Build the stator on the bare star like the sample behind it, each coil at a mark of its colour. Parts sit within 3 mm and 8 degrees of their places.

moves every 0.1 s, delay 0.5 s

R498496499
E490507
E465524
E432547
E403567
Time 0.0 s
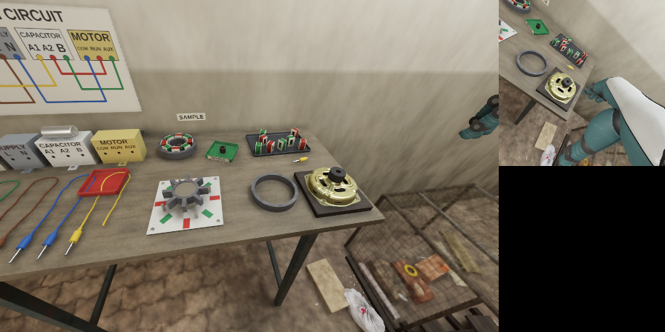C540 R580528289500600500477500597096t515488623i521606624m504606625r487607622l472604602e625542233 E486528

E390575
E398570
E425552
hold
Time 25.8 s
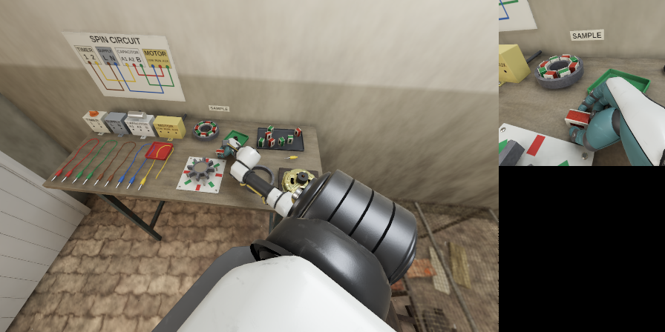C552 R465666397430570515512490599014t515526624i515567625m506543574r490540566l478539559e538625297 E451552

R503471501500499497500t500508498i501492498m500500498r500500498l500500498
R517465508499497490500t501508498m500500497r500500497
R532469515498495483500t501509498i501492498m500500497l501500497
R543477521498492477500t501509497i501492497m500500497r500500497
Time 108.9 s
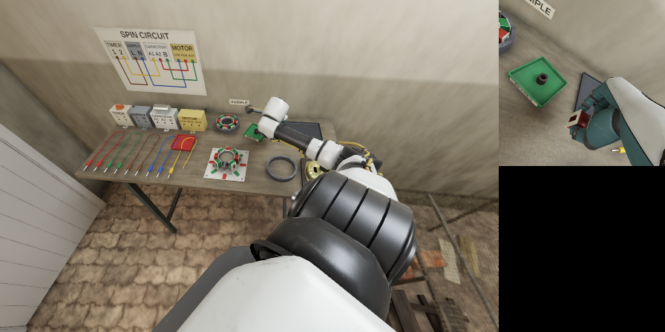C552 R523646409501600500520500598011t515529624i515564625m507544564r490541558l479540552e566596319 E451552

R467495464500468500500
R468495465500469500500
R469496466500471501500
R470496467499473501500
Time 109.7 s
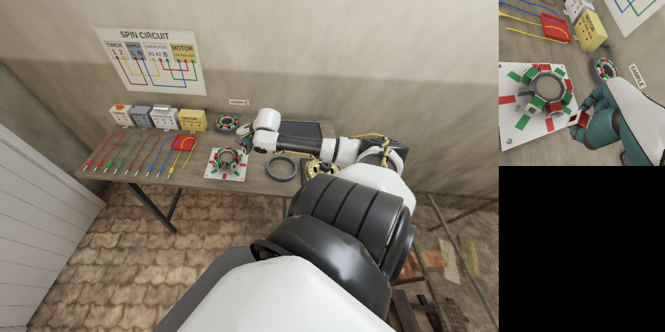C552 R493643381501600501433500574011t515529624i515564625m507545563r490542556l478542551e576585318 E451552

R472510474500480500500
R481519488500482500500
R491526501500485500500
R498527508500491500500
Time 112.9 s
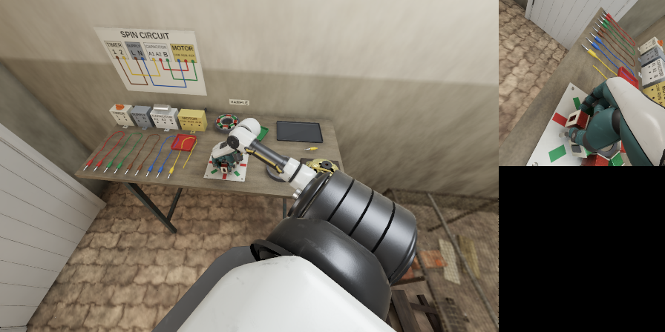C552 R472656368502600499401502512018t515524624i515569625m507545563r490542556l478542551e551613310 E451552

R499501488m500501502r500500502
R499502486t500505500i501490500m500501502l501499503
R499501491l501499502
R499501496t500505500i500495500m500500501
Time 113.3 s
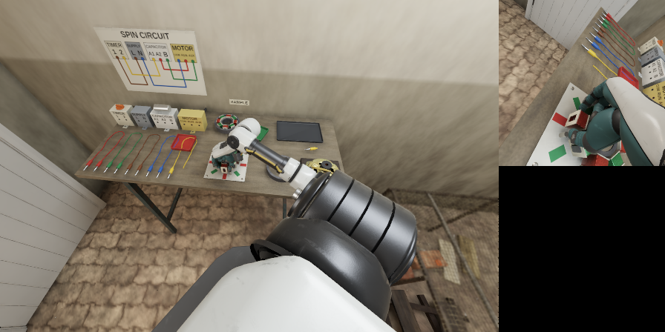C552 R472656368502600499401502512019t515523624i515571625m506543571r490540563l478540556e551613310 E451552

R499500499t500504500i500498500
R500499502t500504500
R500498504t500501499i500497499
R500498505t500506498i501492498m500500499r500500499l500500499
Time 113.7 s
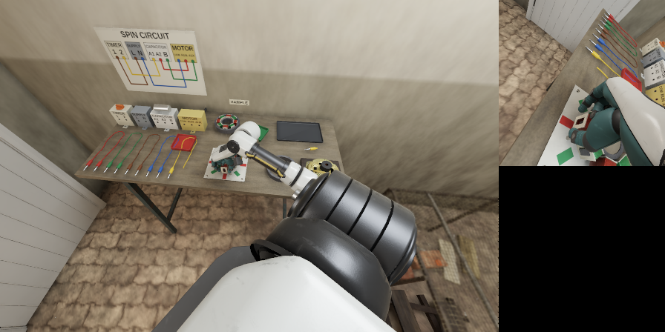C552 R472657364502600499401502512014t515525624i515566626m506544574r490540566l478539559e552614308 E451552

R500499506t500502499i500497499m499500500r501500500l501500500
R500499505t500506499i500496499m500500498r500500498l500500499
Rt500504500m500500497r500500497l501500497
R499495499t500502500i500499500r500500498l500500498
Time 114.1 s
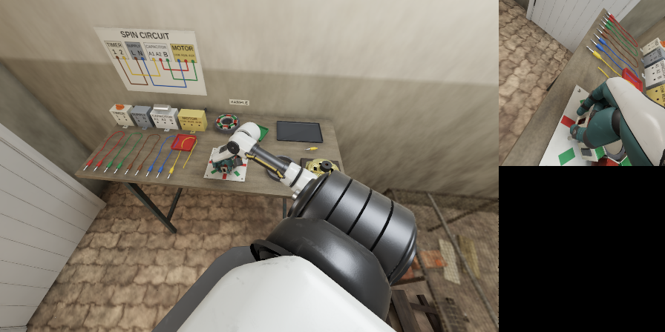C552 R472658364502600499401502512007t515530624i516562626m506544574r490540566l479539560e552614308 E451552

R499488496t499495501i499506501m500499500r500500501l501500500
R499480494t499489501i499513501m500500502l500500502
R499474493t500488501i499514501m500500502r500500502
R499472497m500500502r500500502l500500502
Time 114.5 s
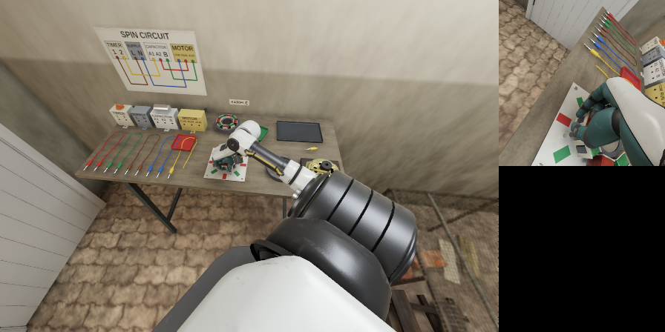C552 R472658366502600499401502512000t516535623i516556624m506544573r490540565l479539559e551614309 E451552

R500473504t500496500l500500501
R501476511m500500501
R501481515
R501488512
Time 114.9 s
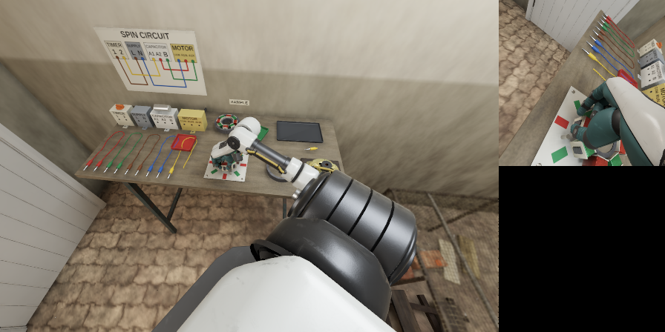C552 R472652365502600499401502512010t515529624i516564625m506543573r490540565l479539558e553612310 E451552

hold
hold
R499499499
hold
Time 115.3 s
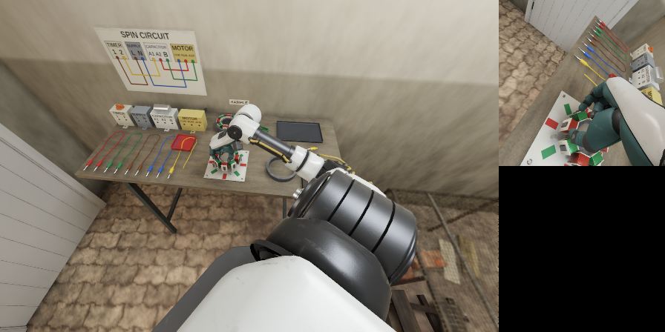C552 R473642368502600499401502512019t515523624i515571625m506543574r490540566l479539560e556606316 E451552

hold
hold
hold
B497495494
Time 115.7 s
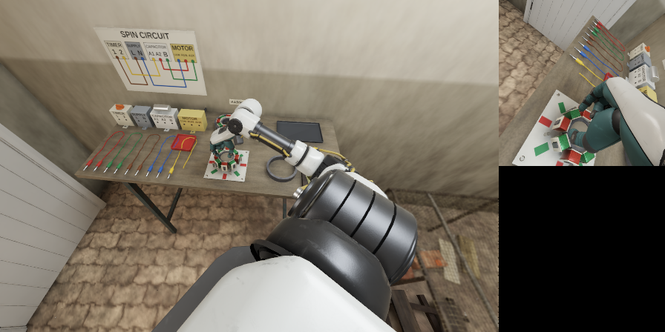C552 R473640370502600499401502512019t515523624i515571625m506543574r490540566l479539560e555604318 E451552

B491488484
B485482476
R505498499 B483479473
B485481476
B491487484
hold
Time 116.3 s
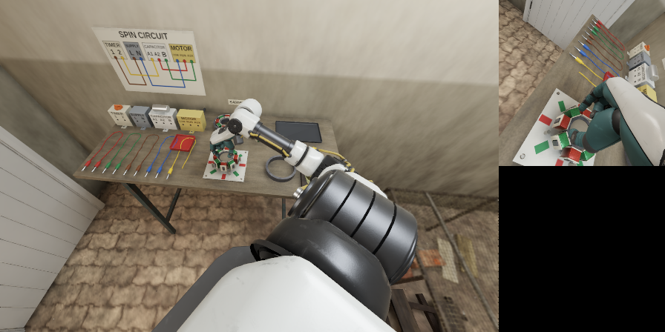C552 R473640370503600499401503512019t515523624i515571625m506543574r490540566l479539560e555604319 E451552

hold
hold
hold
hold
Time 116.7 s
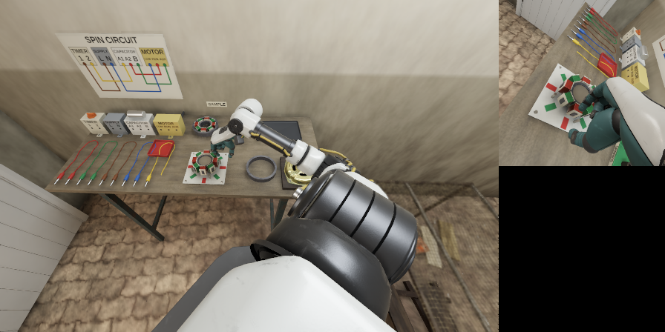C552 R472640370502600499401502512019t515523624i515571625m506543574r490540566l479539560e552604318 E451552

hold
hold
hold
hold
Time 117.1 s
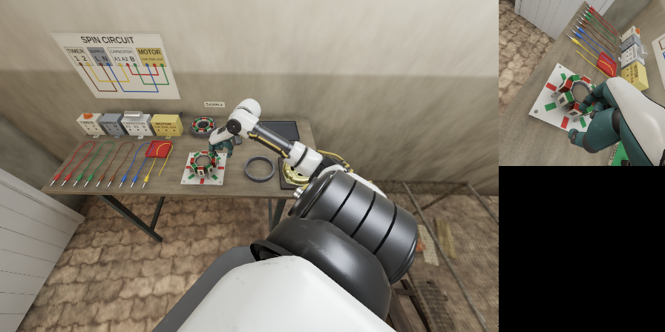C552 R473640370502600499401502512019t515523624i515571625m506543574r490540566l479539560e556605318 E451552

hold
hold
Rt500498501i500504501m500500502
Rt500488502i500514502m499502517r500499509l501499503
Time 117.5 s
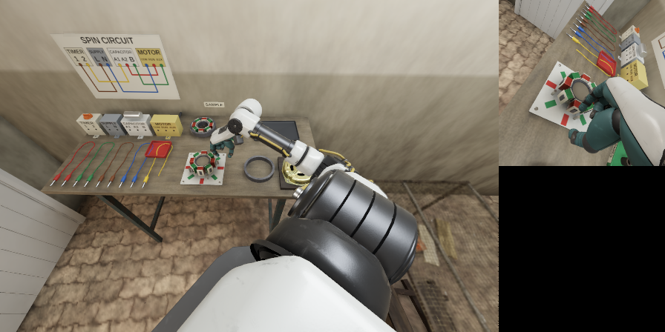C552 R473640370502600499401502512019t515523624i515571625m506543574r490540566l479539560e555604318 E451552

Rt500476501i502521501m498521539r498507535l502497519
Rt500471498i503527498m497545545r497538552l498517543
Rt500478497i503517498m499553530r495559542l493553542
Ri504512498m500541510r499551518l491560521
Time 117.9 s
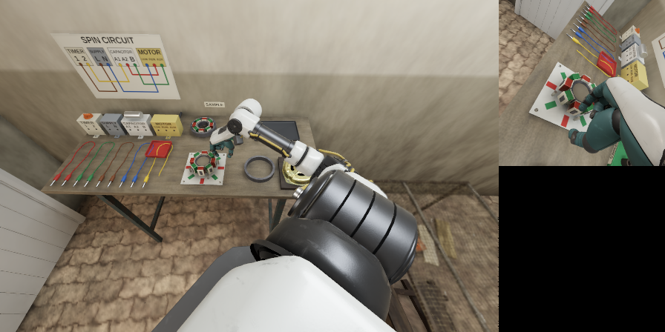C552 R473640370502600499401502512020t515523624i515571625m506543574r490540566l479539560e555604318 E451552

Rm500522501r501528502l495544498
Rm500509499r501514498l500516495
R500499499t500503501i501497501m500497499r501501498l501497501
R506502502500505500500t500511501i500488500m500489499r500491499l501491504
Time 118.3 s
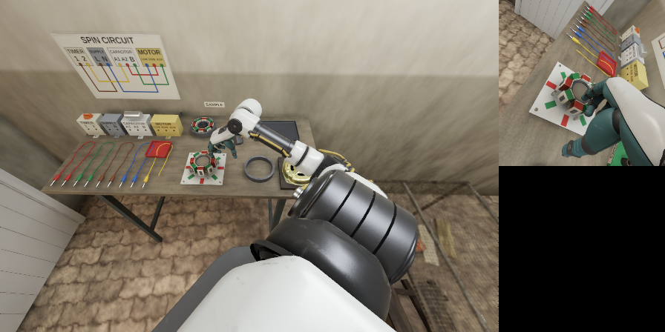C552 R473640370502600499401502512076t515496625i518599626m504575622r487561615l478545596e555604318 E451552

R513505507500512500500i500489500m500488500r500489500
R517507509500517500500t500512500i500491499m500487500r500488500l500488502
R517508509500519500500t500511500i500489500m500487501r500488500
R516507508501519501500t500512500i500487500m500488500r500489500l500488500
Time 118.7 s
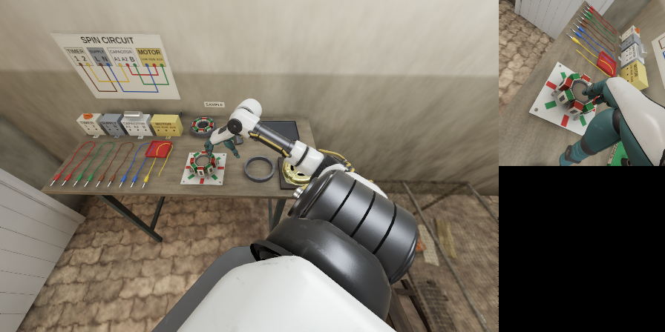C552 R473640370502600499401502512096t515488623i521604625m504606626r487604622l472600605e555604318 E451552

R514506507501518501500t500512500i500488500m500488500r500488500l500489500
R513505506501518500500t500510500i500488500m500488500r500488500l500489500
R512506506500518500500t500510500i500488500m500488500r500488500l500490500
R512506507500518500500t500510500i500489500m500489500r500489500l500496500
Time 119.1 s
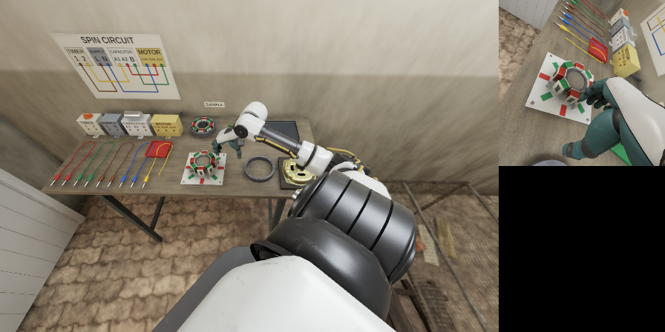C552 R478643373502600499405502530073t515502624i521590625m504590625r487589622l473585610e561601317 E451552

R512506507501518500500t500510500i500494500m500494500r500494500l500497500
R513506507501518500500t500501500i500498500m500499500r500497500
R513506507500519500500t500505499i500495499m500497499r500499500
R515507507500520499500t500501500i500499500m500499500
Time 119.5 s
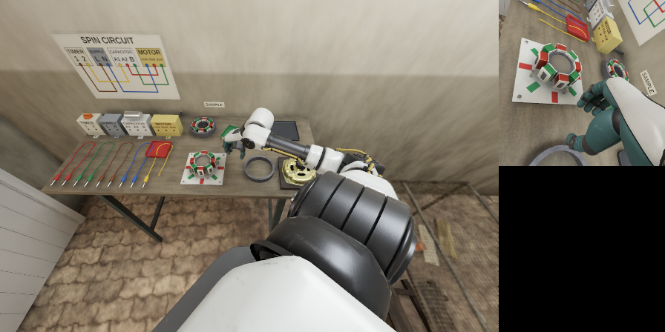C552 R484646377501600499417501555042t515516625i521573626m504574626r487574622l472571609e568598315 E451552

R516507508501521499500t501507498i500497499m500498499
R517508510501521500500t500502500i500501500m500500501
R518509510500520500500t500503500i500499500m500499500
R516507509500515500500t500506499i500497500m500498500
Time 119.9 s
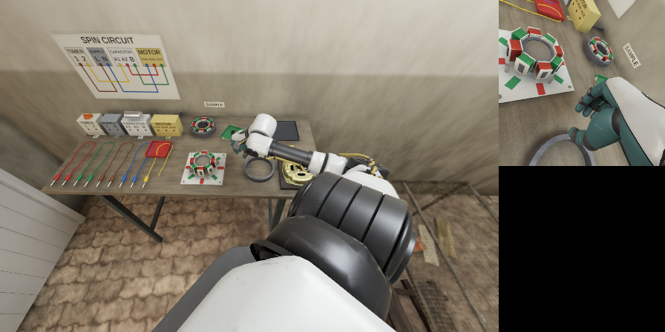C552 R490649380500600500434500575026t515525625i521565625m504566626r487566622l472567609e570599312 E451552

R512505507500509500500t500500501i500501501m500500499
R507503504501504499500m500501500
Ri500503500
hold
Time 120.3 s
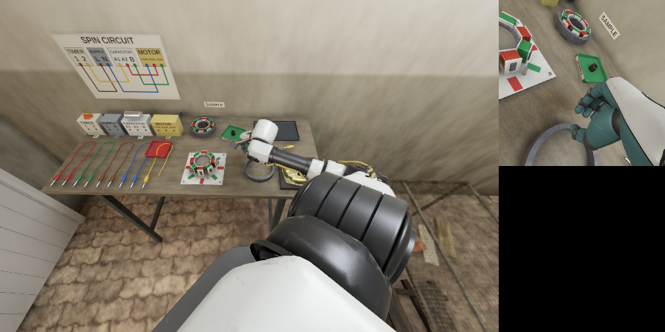C552 R498653384500600500460500592019t515530624i521563625m504564625r487565622l472567609e569602309 E451552

R499498499
R499499499
R499507499
R499518500
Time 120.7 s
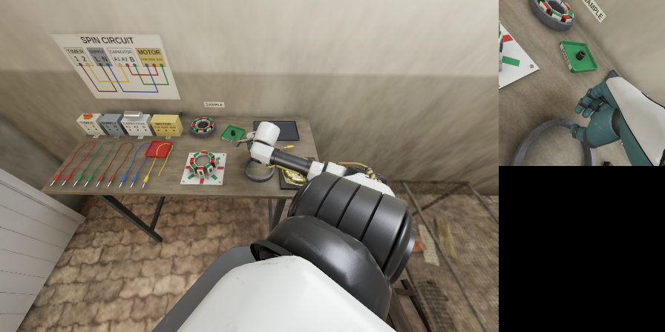C552 R502655387500600500472500596019t515530625i521564626m504564625r487565622l472567609e569603308 E451552

R499522500
R499520499
R499514499500500500500
R499507500
R499502500
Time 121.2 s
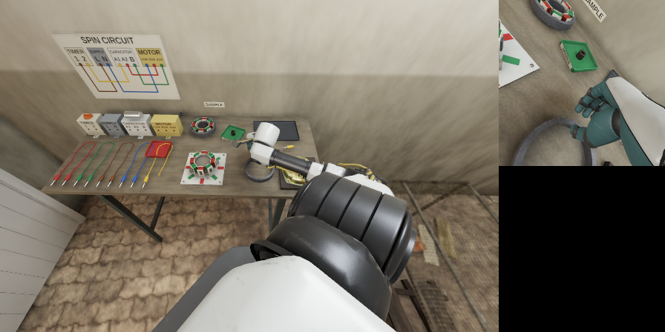C552 R502657387500600500471500596020t515530625i521564625m504564625r487565622l472567609e568604307 E451552

hold
hold
Rt500505499i500497500m500497500r500496500l500496500
Rt500507499i500496500m500495500r500494500l500494500
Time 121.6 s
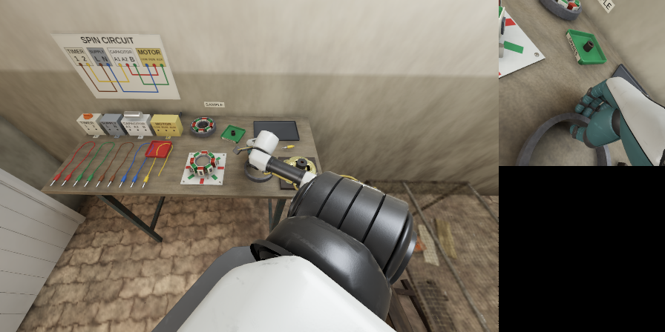C552 R502665387500600500472500596020t515530625i521564625m504564625r487565622l472567609e564611303 E451552

Rt500506500i500496500m500495500r500494500l500494500
Rt500504500i500495500m500495500r500494500l500494500
Rt500504500i500495500m500495500r500494500l500494500
Rt500499500i500495500m500500499r500494500l500494500
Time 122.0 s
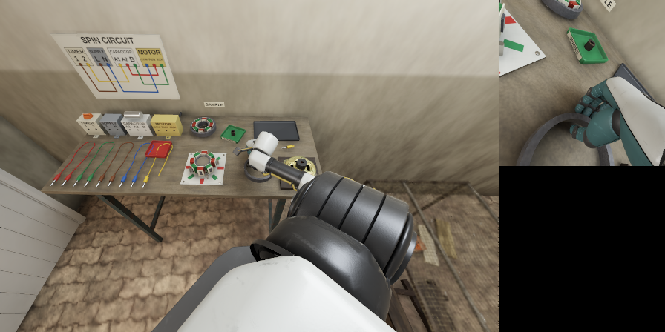C552 R502666387500600500472500596020t515530625i521564625m504564625r487565622l472567609e563612303 E451552

Ri500495500r500500499
Rm500501499l501497500
Rt501515496i500495498m500495499r501496498l501499500
Rt503527489i499488494m501491497r501496499
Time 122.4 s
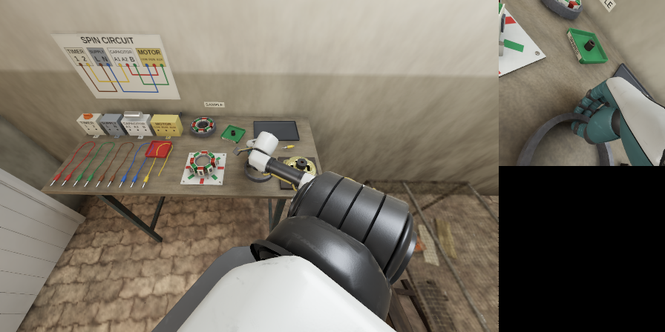C552 R502666387500600500471500596008t515536625i521559625m504559626r487558622l472558610e563612303 E451552

Rt503529487i499485493m501491497r501496498
Rt504531485i499483492m501490496r501494498
Rt505534483i498481491m500489495
R499497499498500500500t506537480i496480490m500488495r500494497
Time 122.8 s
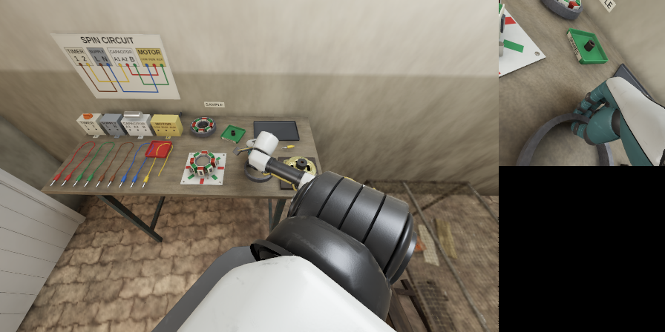C552 R502666387500600500471500596007t515535625i521555626m504559625r487557622l472553610e563611303 E451552

R499495499496500499500m500488494r500493497
R498491500494500498500i495481490
R498487501492500498500r501494498
R497483502491501497500
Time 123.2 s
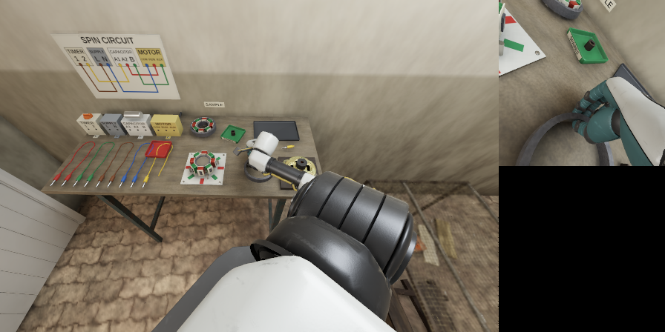C552 R502666387500600500471500596003t515538624i524554625m505558625r488556622l473553610e563611303 E451552

R496480503490502496500
R492474503490503497500t508538479
R487471503492505498500
R480470503495508499500t506538478i499479490m501490496r500499500
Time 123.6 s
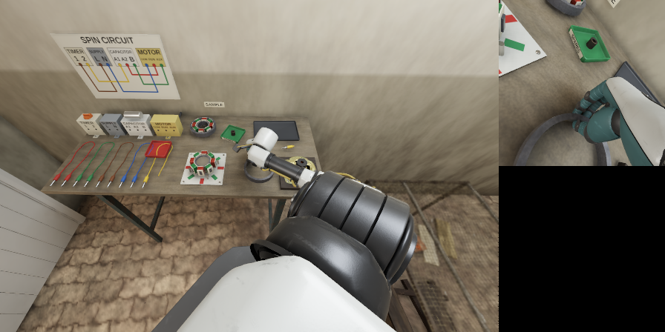C552 R502665387502600493471507595003t514538624i522554625m503557625r487555621l473553610e562610305 E451552

R474473503497511499500m501491496r500499500
R467476504498514499500
R461479504499516499500r501497499
R457484504499518500500
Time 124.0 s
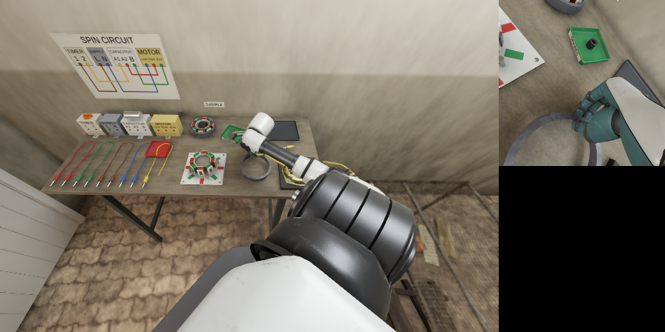C552 R500657387505598480475521594003t516537625i521555625m503556624r488551620l473553610e558608311 E451552

R456488503498519500500
R456490502498518500500
R458492501498517500500
R464494500498516500500
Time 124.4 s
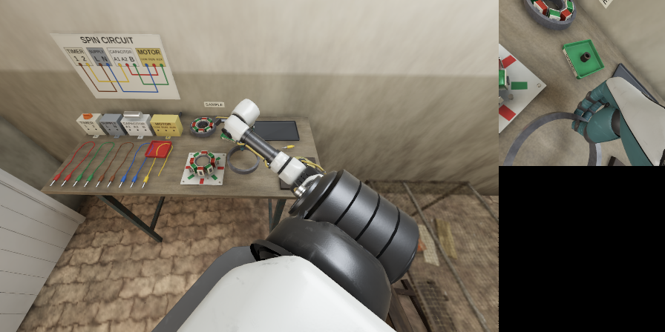C552 R489647389502597476492524597003t515537624i520555625m503556624r488551620l473553610e542613315 E451552

R469495500498514500500
R476496500498510501500
R483496499498507501500
R491496499498505501500
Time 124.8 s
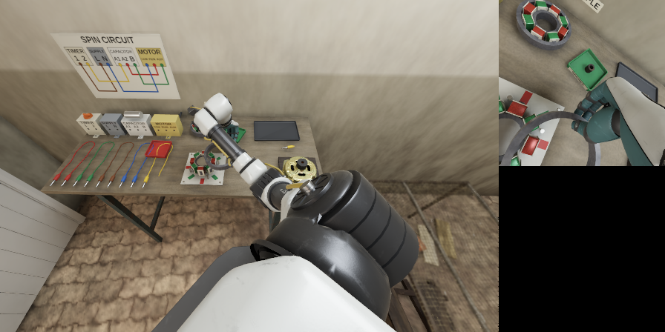C552 R470644391495597476518525595003t516537624i520555625m503556624r488550620l473553610e514615314 E451552

R495496499
hold
R499496498498500501500
Rt504538479i499479491
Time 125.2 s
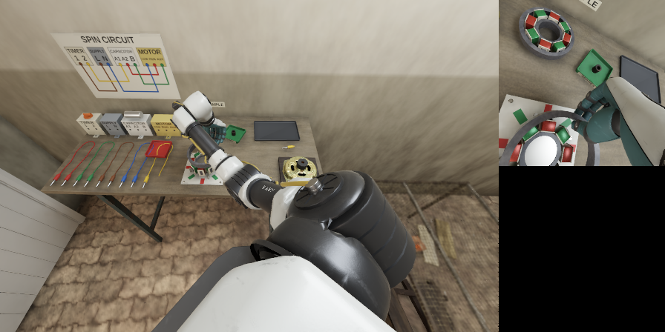C552 R458644392491597476535526590003t516538624i520556625m503555624r489549620l473553610e497610314 E451552

hold
hold
R501496499
Ri496481491
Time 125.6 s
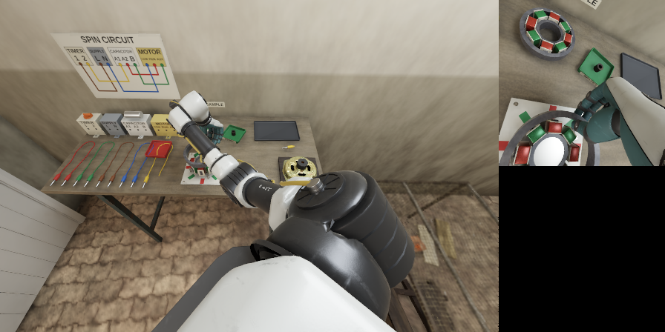C552 R456644392490596475538527589003t516538624i520556625m503555624r489549620l473553610e494608314 E451552

R502496499
hold
hold
R501496498i501479490
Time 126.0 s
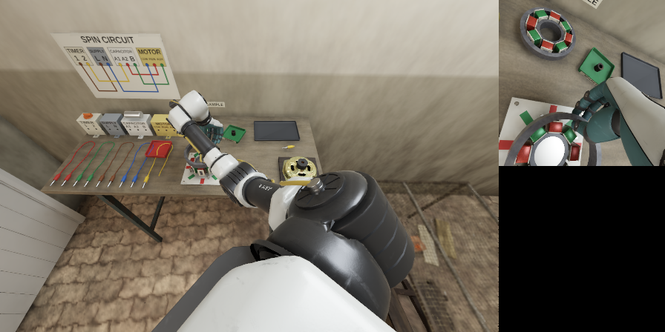C552 R456644392490596474538528588003t516537624i524555625m504556624r488550620l473553610e494608314 E451552

hold
R500497498498498502500
R499500498497493504500
R500505498496490506500
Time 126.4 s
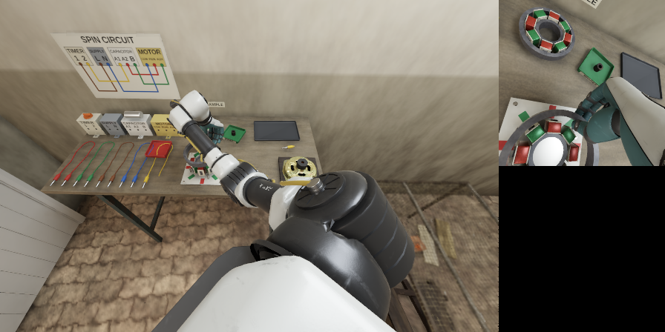C552 R456644392489596475538528588003t516538624i519556625m503555624r489549620l473553610e494608315 E451552

R501509499492493507500t503538479
R501511501489497506500
R501510502489500505500
R501509500491500504500
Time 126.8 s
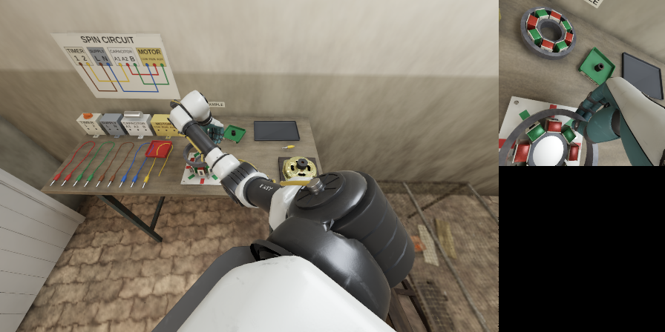C552 R456644391489596473535529589003t516538624i518556625m503555624r489548620l473553610e494608315 E451552

R500506499494500503500
R500503498496500502500
R500501497
R500499496
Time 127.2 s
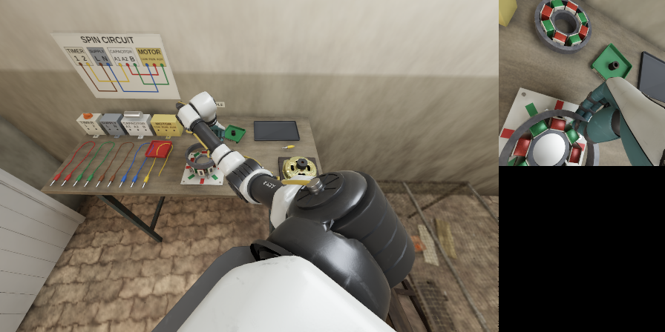C552 R456649392484591462525541588003t515538624i518556625m503556624r489549620l473553610e497607317 E451552

R500498496500500500500
R499497496502500499500
R499497496504500499500
R499498496504500498500
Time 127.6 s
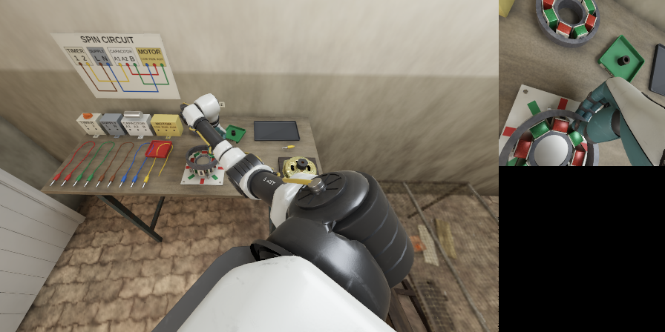C552 R456653391481588456523548585003t515538624i518556625m503556624r489549620l473553610e498605319 E451552

R499498496505500498500
R499499496505500498500
R500499496504500498500t503537479r500499499
R500499497502500499500
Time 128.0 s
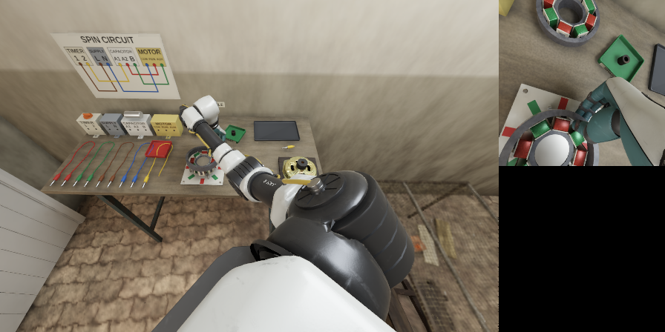C552 R455654391482589458524545586003t515538624i518556625m503556624r489549620l473553610e498606318 E451552

R500499497
R501498497499500500500
hold
hold
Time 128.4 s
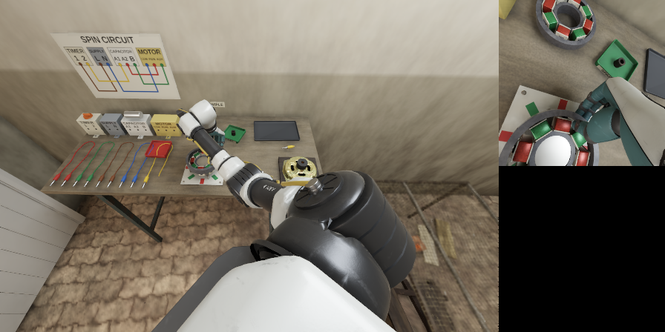C552 R455655390485593467526536590003t515538624i518556625m503556624r489549620l473553610e498610315 E451552

R500499498499500500500
R500500498
R500502498499500500500t502537479
R501502499500500500500
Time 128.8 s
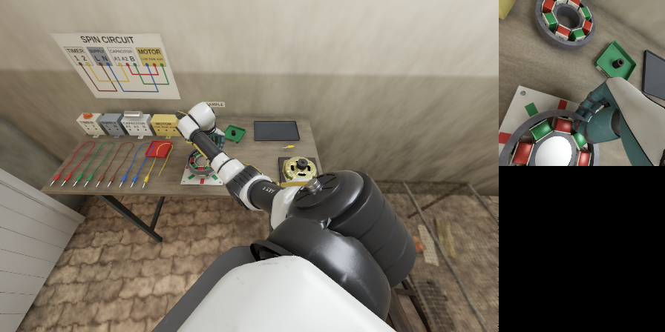C552 R455655390487594469526534590003t515538624i518556625m503556624r488549619l473553610e498611313 E451552

R501502499
R501501498500500500500
R500499498
R500500498500500499500t500529487i502482493m501493497
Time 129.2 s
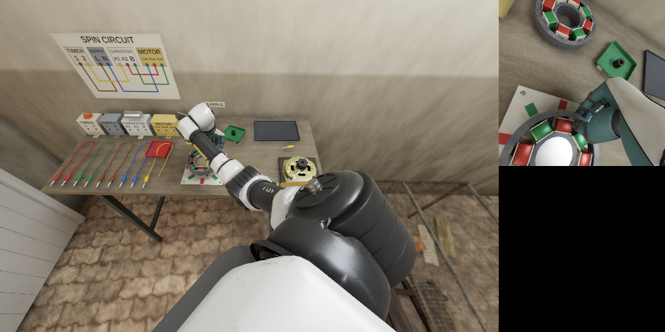C552 R455656390487594469526533591003t515538624i518556625m503556624r488549619l473553610e497611313 E451552

Rt500510496i501494498m500498499r500499500
Rt500499500i499501500m500501500r500501500l500501500
Rt499497500i498503500m500504500r500504500l500504500
Rt499495500i498505500m500506500r500505500l500506500
